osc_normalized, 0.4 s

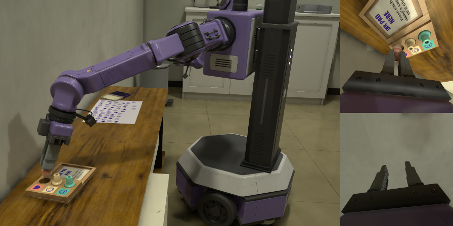R 533 -257 144, 89 45 0, -45 89 -1, 44. L 291 831 66, 19 28 -94, -84 54 0, 15. Base. Camera -344 1401 502, 42 -84 -34, -89 -45 3

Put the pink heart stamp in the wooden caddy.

[0.000, 0.000, 0.000, 0.000, 0.000, 0.000, 0.07, 0.003, 0.016, -0.023, 0.000, 0.000, 0.000, 1.00, 0.000, 0.000, 0.000]
